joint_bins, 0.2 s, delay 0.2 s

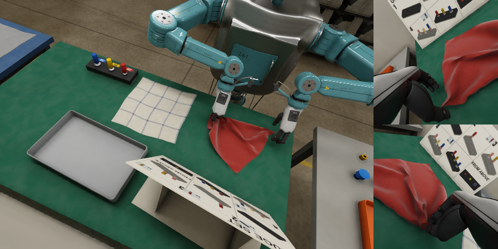R joints 106 25 -103 122 60 -83 103, 439 -52 27, -16 0 -99, 99 -1 -16, 1, tips 15 31 124, 21 45 124, 5 49 124. L joints 107 51 -104 138 59 -86 102, 418 187 42, -16 -3 -99, -96 -21 16, 55, tips 15 -11 125, 21 -81 127, 4 -82 126. Torso joints 232. Base. Camera 952 -60 686, -53 -12 -84, -36 93 9

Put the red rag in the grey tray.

128 128 128 128 128 128 128 0 128 128 128 128 128 128 128 128 128 134 125 127 119 128 142 105 170 128 128 128 128 128 128 128 128 128 128 128 128 128
